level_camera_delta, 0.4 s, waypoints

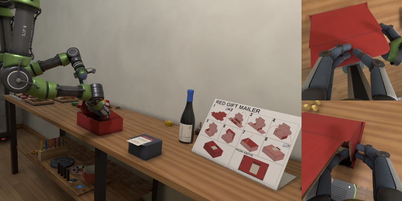R -245 347 1285, 31 70 64, 90 0 -44, 17, tips 0 -17 145, 12 19 146, -12 15 145. L -352 236 1342, 30 95 6, 42 -7 -90, 4, tips 0 11 146, 12 -10 146, -12 -10 147. Base. Camera 463, 1 19 98, 100 -7 0

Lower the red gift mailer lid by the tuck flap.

R494495489500500500505t500498500i500500500m500503501 L500500500500500500501t500500500i500500500m500501500 B500500500
